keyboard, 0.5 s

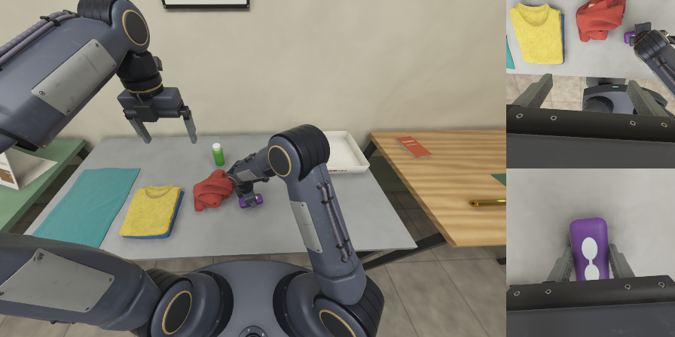R -4 689 387, 20 98 6, 28 0 -96, 50. L -214 284 341, 0 100 0, 100 0 0, 110. Base. Head 0 50. Camera 709, 0 77 64, 100 0 0

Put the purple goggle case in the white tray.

R> d10 r33 w3 x7
